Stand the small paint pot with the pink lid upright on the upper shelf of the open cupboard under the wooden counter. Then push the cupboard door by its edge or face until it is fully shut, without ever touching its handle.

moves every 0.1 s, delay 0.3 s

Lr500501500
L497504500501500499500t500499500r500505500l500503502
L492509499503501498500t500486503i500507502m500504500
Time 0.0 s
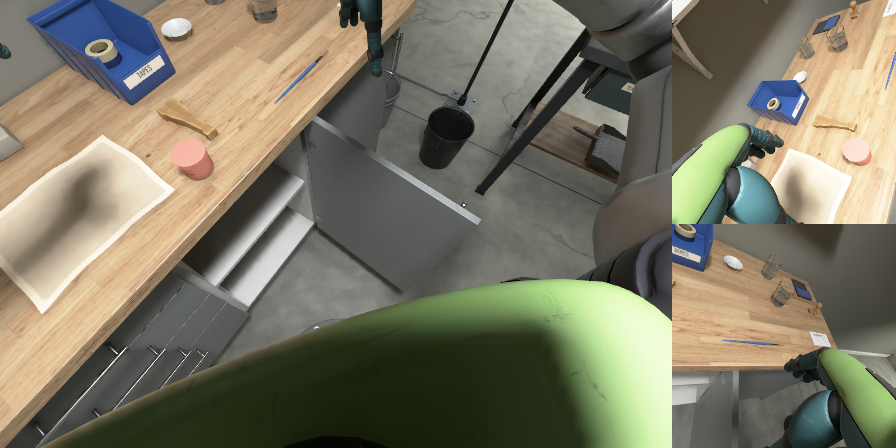C565 R508571354500600501467500594096t515488623i521606624m504606625r487607622l472604602e597554327 L414552307501600499533499406096t515512623i521394624m504394625r487393622l472396602e376496211

L484519497506502495500t500498501i500502501m500503500r500502500l500501501
L476530495510503492500t500488503i500505502m500504501r500501500l500501500
L474536494513503491500t500504499i500499500m500502500
L475538493515502491500m500501500
L479537494515501492500
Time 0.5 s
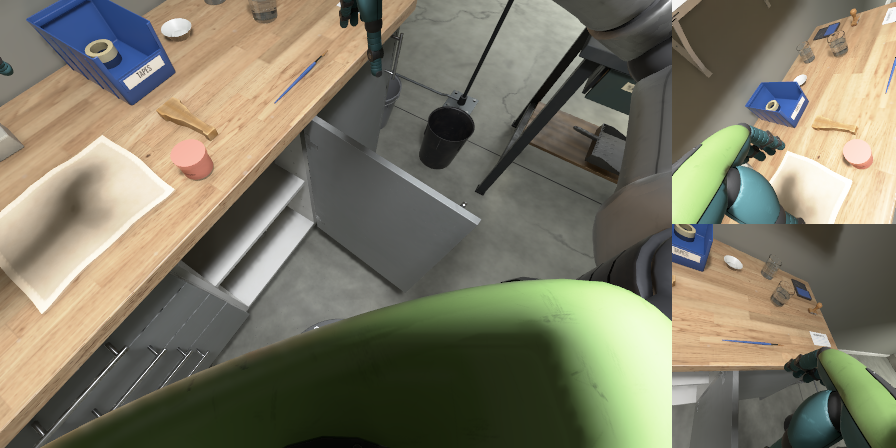C565 R508571354500600501467499594096t515488623i521606624m504606625r487607622l472604602e597554327 L409558307506600506531504405093t515506625i521398625m504397625r488397622l472398604e372503208

L483537494514501493500i500499500
L487537495514500493500e510597471
L489538496515499492500e522589471
L494541500515499491500e528573474
L501544504515499491500
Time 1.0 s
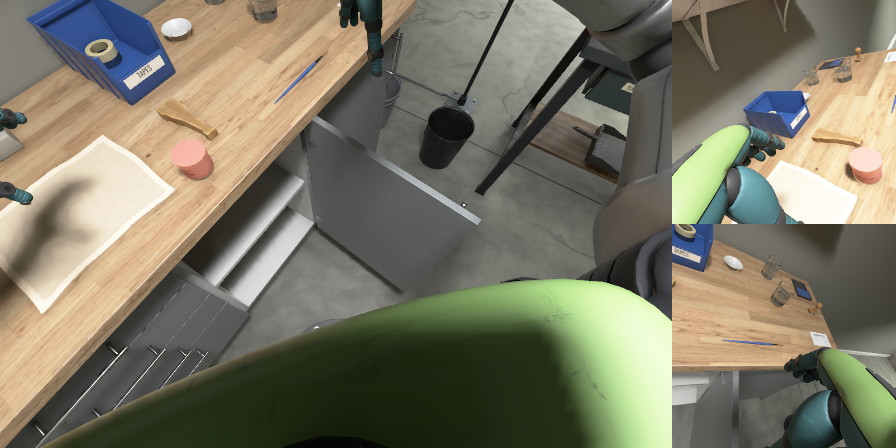C565 R508571354500600501467499594096t515488623i521606624m504606625r487607622l472604602e597554327 L398580305524591535530527409095t515508624i521398626m504398625r488398622l473402606e364559187

L510540513511500491500
L519534522505502492500e509532516
L524524529499504494500e500525533
L526515531494506495500e495519543
L525508532491507496500e494514551
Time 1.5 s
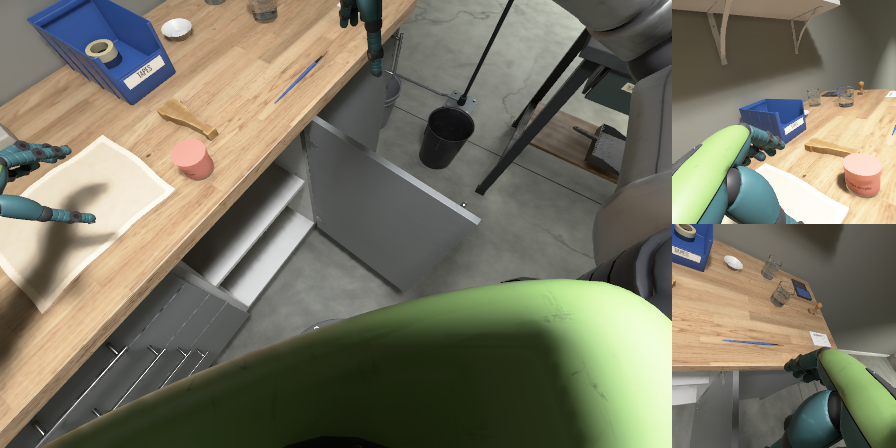C565 R508571354500600501467499594096t515488623i521606624m504606625r487607622l472604602e597554327 L400598310536577553536541416095t515508624i521398625m504398625r488398622l473402606e375585180

L524504533489507497500
L524501533488508498500
L523499532487508499500
L517498525490507499500
L511497517493505499500
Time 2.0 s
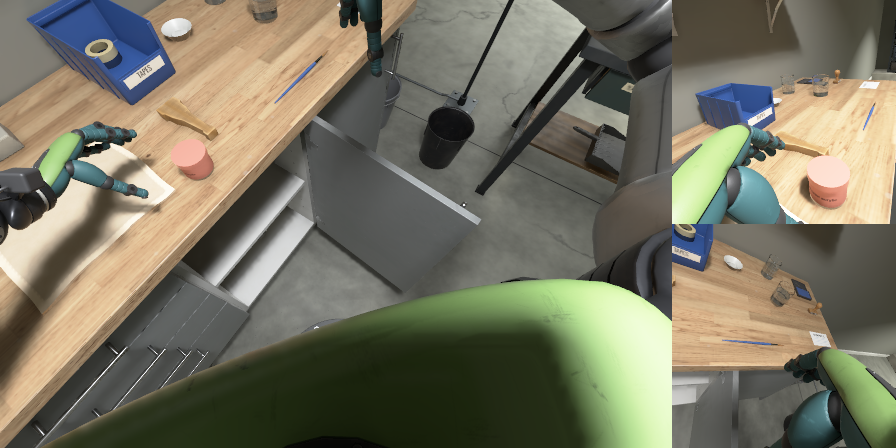C565 R508571354500600501467499594096t515488623i521606624m504606625r487607622l472604602e597554327 L414605326548580537528526408095t515508624i521398625m504398625r488398622l473402606e374596203

L505498508496502500500
L502499503
hold
hold
L500501500t500499500l499498499
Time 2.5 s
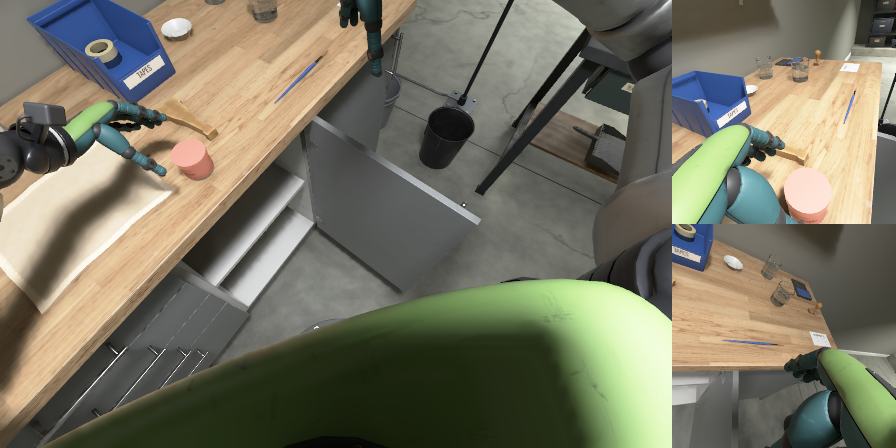C565 R508571354500600501467499594096t515488623i521606624m504606625r487607622l472604602e597554327 L421604335551583520519512403095t515508624i521398625m504398625r488398622l473402606e375598225

L503505502t500497501r500502500
L507511504t500491502i500504501m500502500r500505500l500501500
L511520506t500496500i500504500m500505500
L514527507i500504500r500505500l500502501
L513526506t500500499i500502499m500505500r500504500
L509522504t500498500i500503500m500505500r500505500l499501501
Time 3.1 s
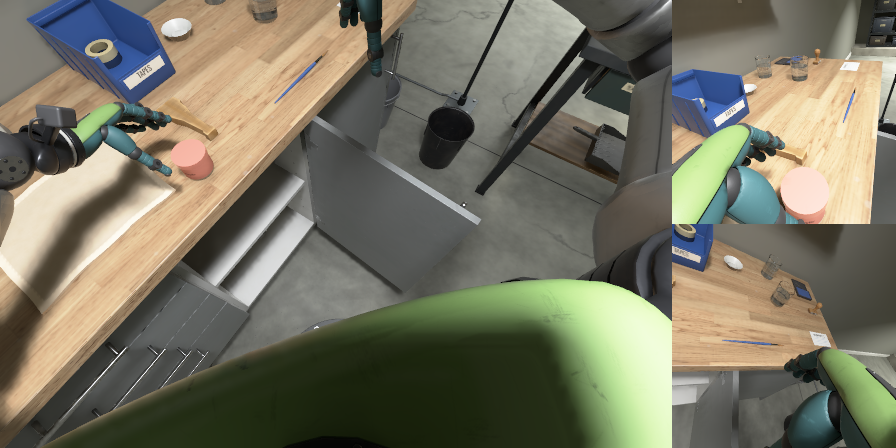C565 R508571354500600501467500594096t515488623i521606624m504606625r487607622l472604602e597554327 L423606336551583521519512403092t515505625i521399626m504398625r488400622l472403606e376599226

L506515502t500496500i500504500m500505500r500504500
L504509501t500496500i500505500m500504500
hold
L500501500t500498500i500501500
Lt500491500i500503500m500504499r500505500l500504501
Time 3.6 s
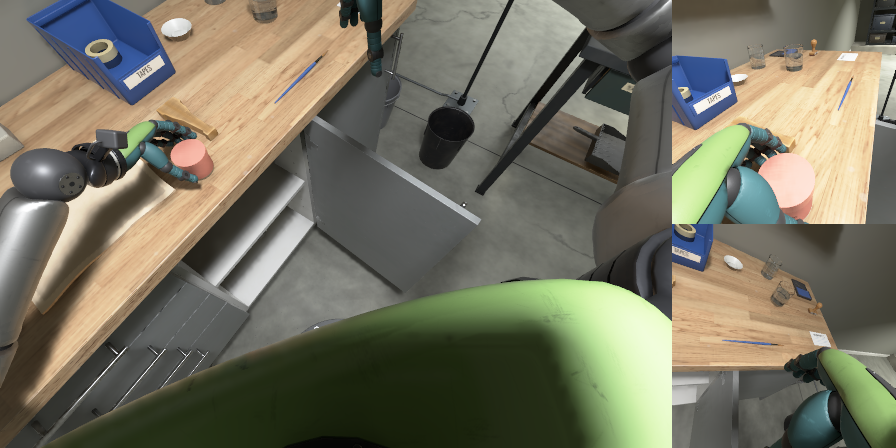C565 R508571354500600501467500594096t515488623i521606624m504606625r487607622l472604602e597554327 L428619339551583521519512403080t515501625i521405626m504406625r488408622l472407608e381606227

Lt500497500i500504500m500505500l500508501
Lt500493500i500510500m500510500r500510500l500513501
Lt500491500i500511500m500512501r500512500l500511500
Lt500490500i500511500m500511500r500511500l500505500
Lt500503500i500500499m499500500r500505500l500503500
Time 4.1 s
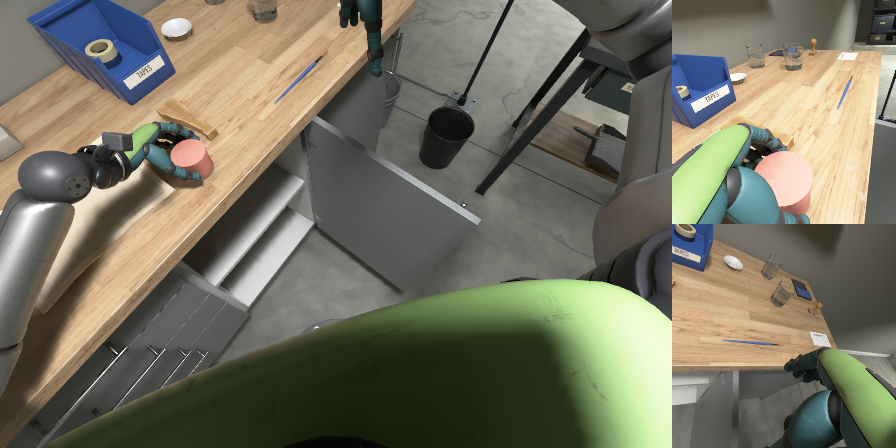C565 R508571354500600501467500594096t515488623i521606624m504606625r487607622l472604602e597554327 L429619339551583521519512403067t515493625i521411626m504411625r488412621l472412609e382606227

Lt500494499i500502499m500501499l500499500
Lt500484498i500505499m500503498
L500499500t501477497i500510500m501505499
L500491500m500506499
L500482501t501478497i500513499m500510499r500503499l500503500
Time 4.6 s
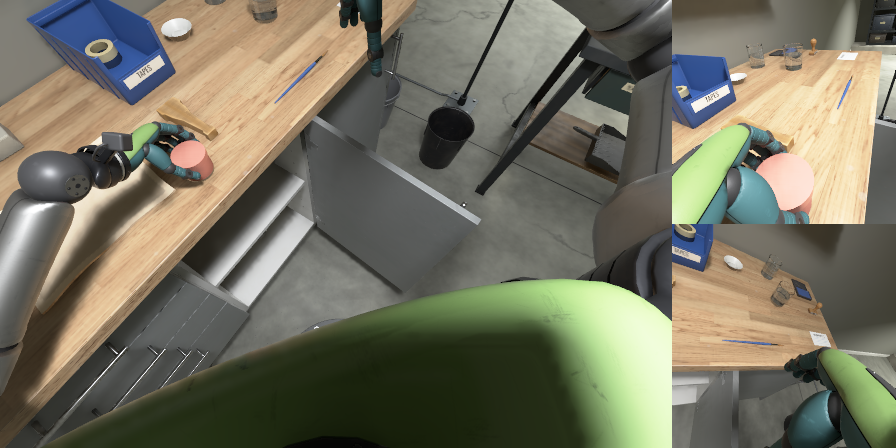C565 R508571354500600501467500594096t515488623i521606624m504606625r487607622l472604602e597554327 L429619339551583521519512403058t515491625i521419625m504419626r488424622l472422609e382606227

L500476501501501500500
L500476500
L499484500500500500500
L500495500
hold
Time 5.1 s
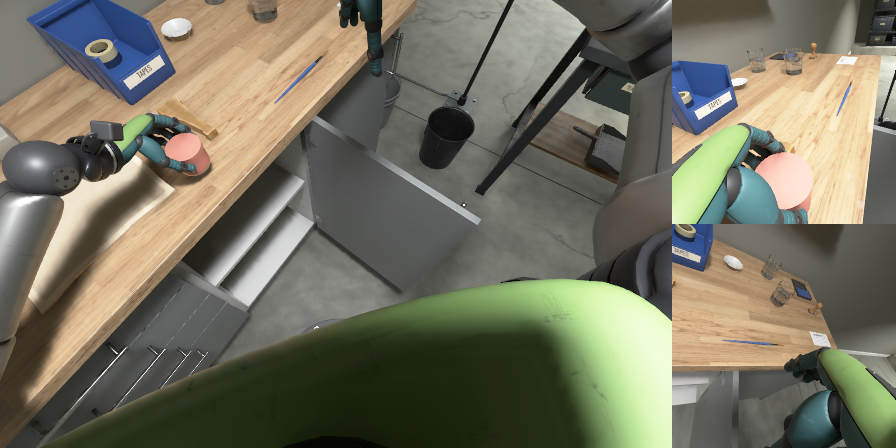C565 R508571354500600501467500594096t515488623i521606624m504606625r487607622l472604602e597554327 L429613339551583521519513403054t515488624i521420625m504419625r488424621l472423609e380604228

hold
L504499495500502500500
L509498489500505500500
L517498479500509500500
L525500471500512500500
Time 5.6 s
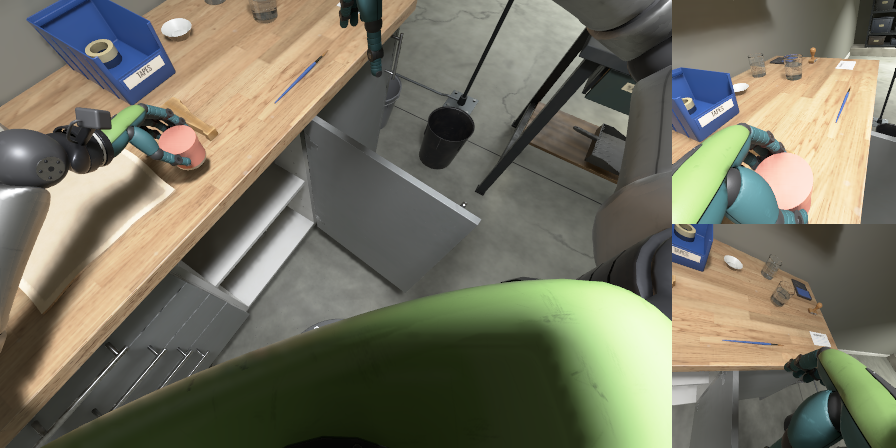C565 R508571354500600501467500594096t515488623i521606624m504606625r487607622l472604602e597554327 L429609339551583521519513403054t515489625i521420625m504419625r488424621l472424609e380603230

L531503465500512500500
L536506462500510500500
L538512463500507500500
L538518465
L537525468500500500500
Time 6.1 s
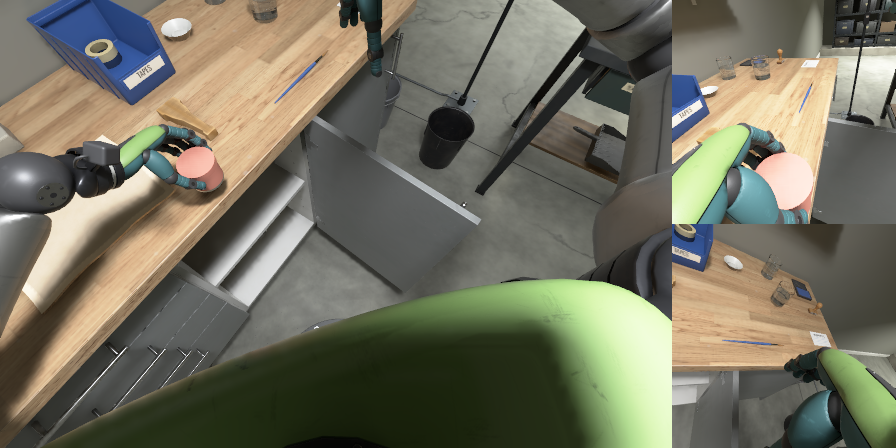C565 R508571354500600501467500594096t515488623i521606624m504606625r487607622l472604602e597554327 L443610322554583511499513401054t515489625i521420625m504419625r488424621l472424609e378603222

L536531472500497500500
L533537477500494500500
L530542482500491500500
L525548487499489500500
L518550494499487500500
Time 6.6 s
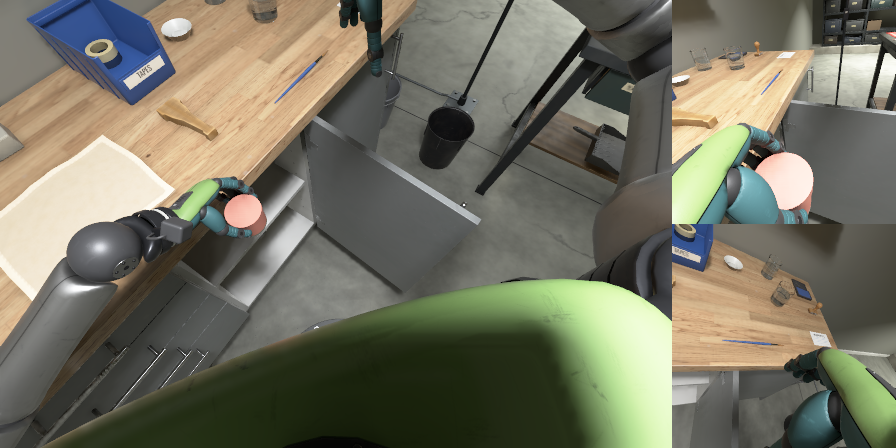C565 R508571354500600500467500594096t515488623i521606624m504606625r487607622l472604602e597554327 L461623307554583511500513401054t515489625i521420625m504419625r488424621l472424609e385611212

L510553501500485500500
L502552507500484501500
L492551513500483501500
L484546518500482501500
L478543521500481501500
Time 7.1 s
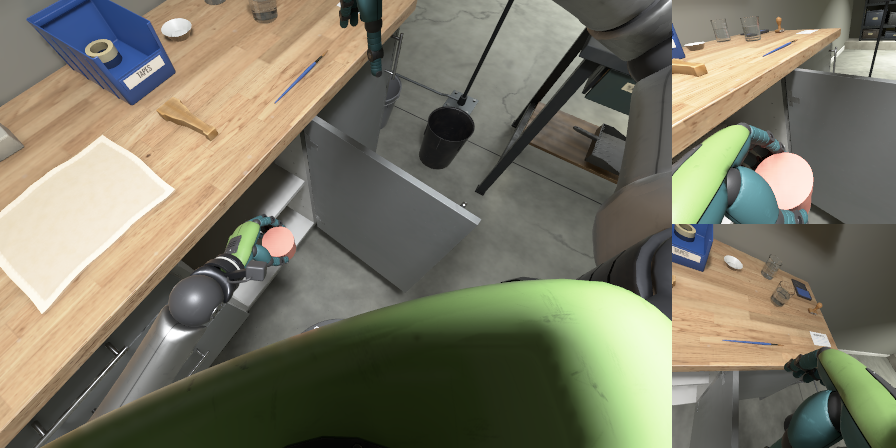C565 R508571354500600501467500594096t515488623i521606624m504606625r487607622l472604602e597554327 L471649305551583523524512404054t515489625i521420625m504419625r488424621l472424609e408625196

L475538523500481501500
L471535524500481501500e533509512
L469533524500480500500e519507519
L467530525501480500500e507506525
L466529526501481501500e501505530
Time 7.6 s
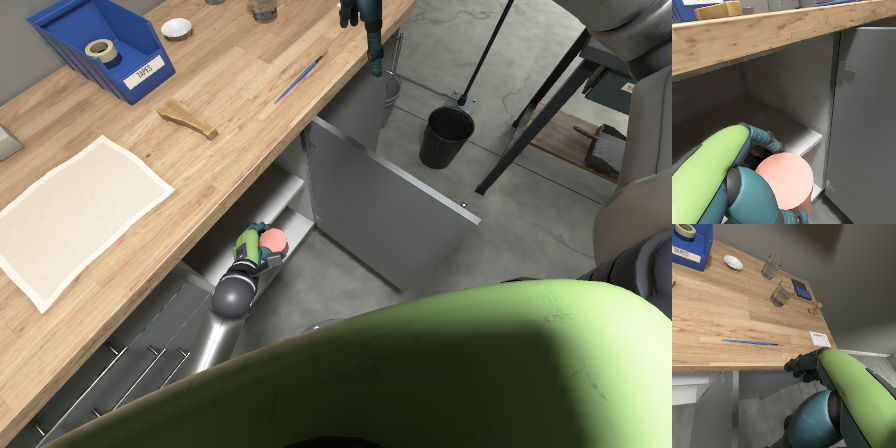C565 R508571354500600501467499594096t515488623i521606624m504606625r487607622l472604602e597554327 L461673316540583538554512417054t515489625i521420625m504419625r488424621l472424609e432632193

L465529525500482501500e496504532
L465528522500483501500e491502534
L463529522500483500500e486500536
L462529521500484500500e490498537
L461530520500486501500e499498537
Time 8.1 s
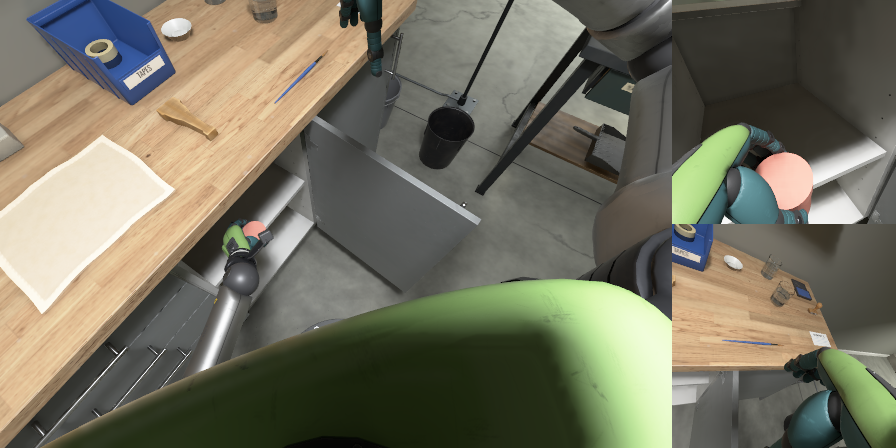C565 R508571354500600501467499594096t515488623i521606624m504606625r487607622l472604602e597554327 L442690330524583550580512441054t515489625i521420625m504419625r488424621l472424609e436635206

L464530518500488500500e505497536
L471529515500491500500
L477527511500494500500
L487522506500497500500
L493518503499498500500
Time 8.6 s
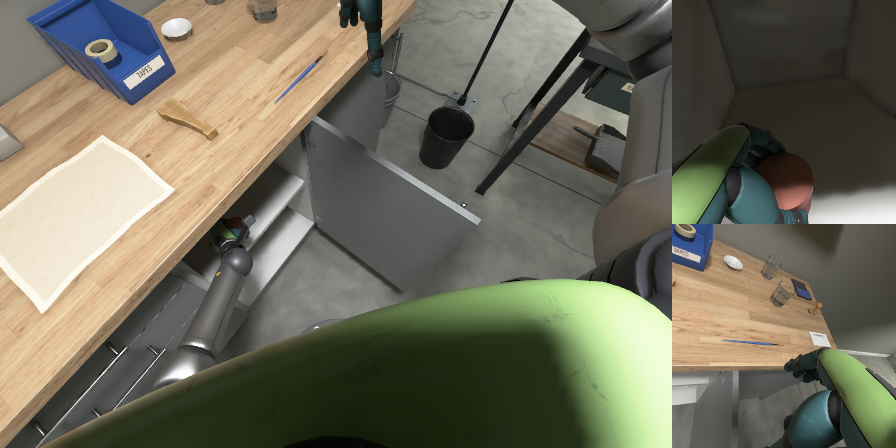C565 R508571354500600501467499594096t515488623i521606624m504606625r487607622l472604602e597554327 L421707341510583555592513463054t515489625i521420625m504419625r488424621l472424609e433634226

L498513501
L500507501
L500503500
L500502499500500500500
hold
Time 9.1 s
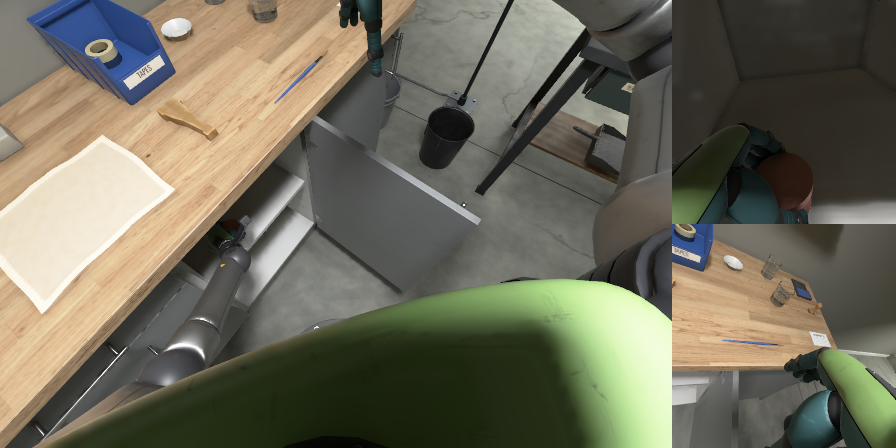C565 R508571354500600501467499594096t515488623i521606624m504606625r487607622l472604602e597554327 L416717344508583555594513468054t516489625i521420625m504419625r488424621l472424609e435632239

Lt499477496i498512498m501509498r500501501
L500500500
hold
Lr500503500
hold
L500500500
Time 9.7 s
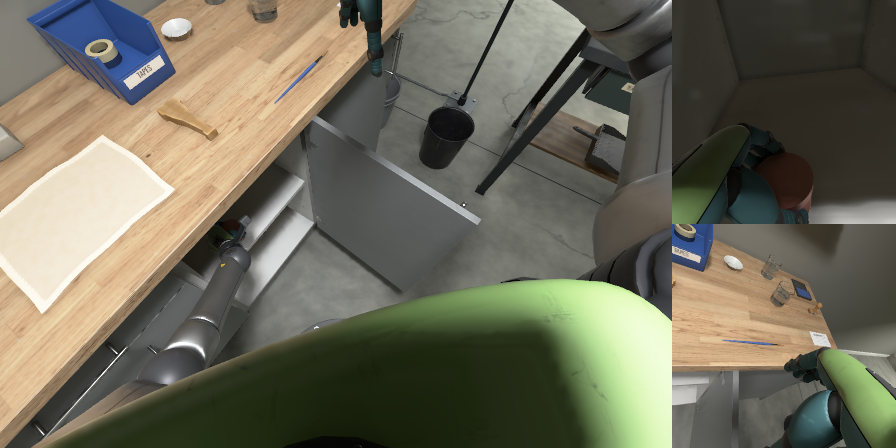C565 R508571354500600501467499594096t515488623i521606624m504606625r487607622l472604602e597554327 L416717344508583555594512468054t516489624i520420625m504420625r487424622l472424609e435632240

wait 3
Lt499478497i500511499
Lt499489499i500505500m501504499r500501500
Lt500501500i499500500m500500501r500499500
Li500499500m500499500l500499500
Lt500501500i500498500m500498500r500498500l500498500
Lt500501500i500498500m500498500r500497500l500497500
Lt500503500i500497500m500497500r500496500l500496500
Lt499508500i500492500m500492500r500487500l500487499
Lt499512500i500487500m500487500r500481500l500482497
Lt499509500i501489500
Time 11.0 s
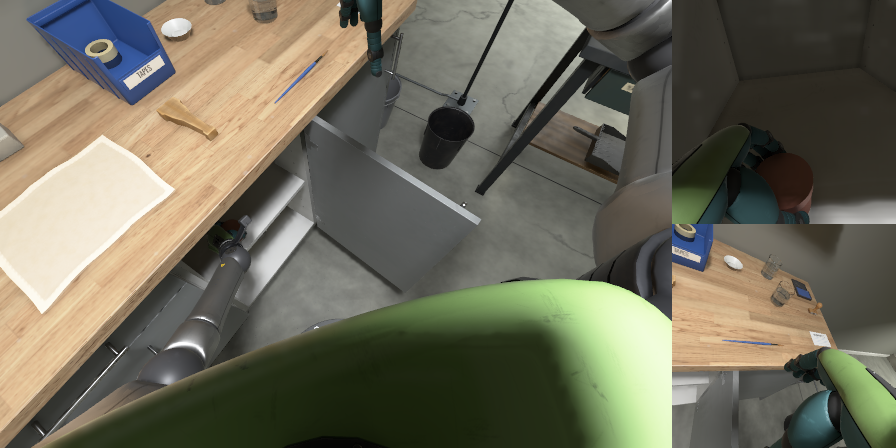C565 R508571354500600501467500594096t515488623i521606624m504606625r487607622l472604602e597554327 L416717344508583555594513468059t516492624i520418625m504417626r487422622l472421609e435632240

hold
hold
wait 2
L500499499t500503500i500496500m500496500r500497500l500497499
L501496497t500507499i500493500m500492500r500492500l500494497
L502490493i500493499
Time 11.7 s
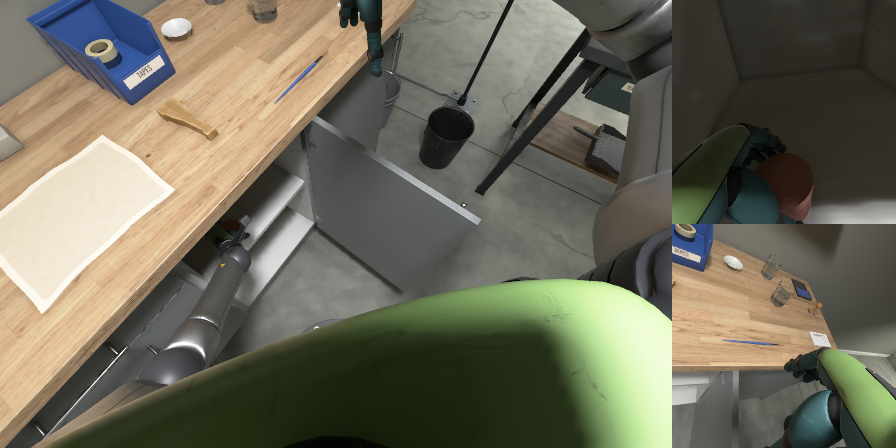C565 R508571354500600501467500594096t515488623i521606624m504606625r487607622l472604602e597554327 L416717344507583555594513468084t515503624i521404625m504404626r487403622l472403606e435632240

R500501500 L505484489
R503506501499499501500 L514480481
R506514502497497501500 L523479472500499500500
R512526504494495502500 L531483466500498500500e505505458
R515537505492493504500 L535489463500498500500e502502463
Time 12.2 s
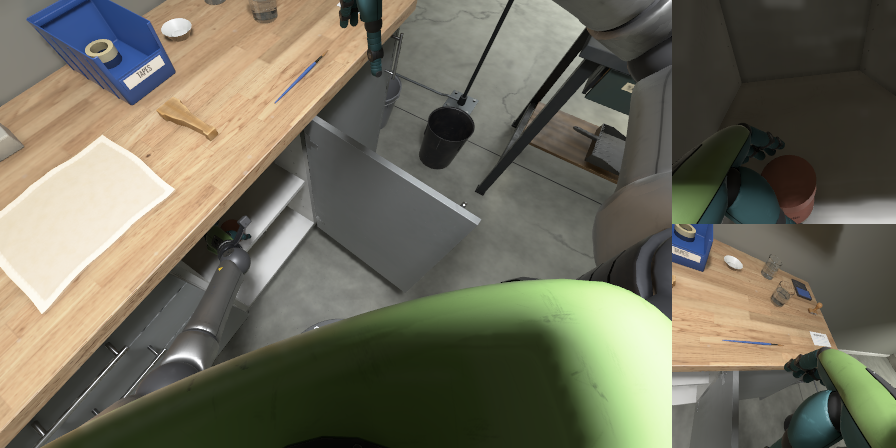C565 R508571354500600501467500594096t515488623i521606624m504606625r487607622l472604602e597554327 L417713341508583554594513468096t515510624i521399626m504396626r487395622l472397603e435633233

R519544505491492505500 L535495461e499500467
R521548505490491505500 L535498458500498500500e500499468
R522550506490490505500 L530500456499498500500e504498467
R523551505490490505500 L527501453499498500500e508496464
R523550504490491505500 L520501450e506494462
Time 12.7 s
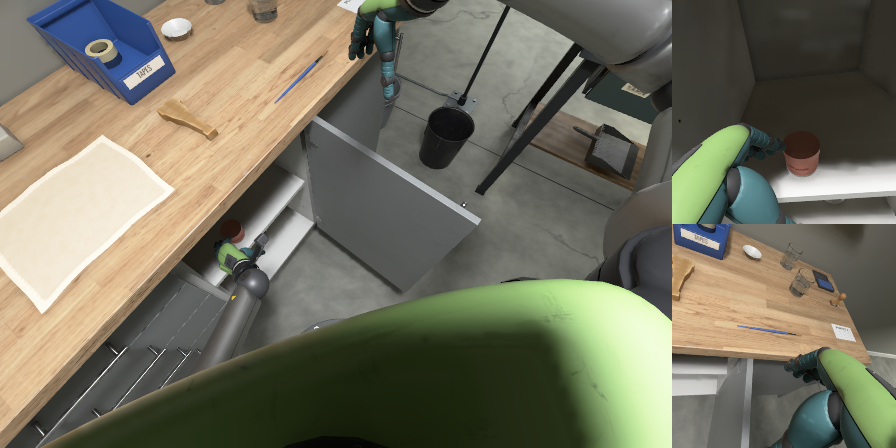C565 R514587355496599488457509590096t515488623i521606624m504606625r487607622l472604602e608561319 L433705323506584554594512470096t515510623i521400626m504396626r487395622l472397603e437636212

R522550504490491505500 L514501448499498500500e503491460
R522551504489490505500 L508501448e501489459
R523552503489490504500 L503501447499498499500e502486458
R522550503490491504500 L497501447
R520549502491491505500 L494500448500499500500
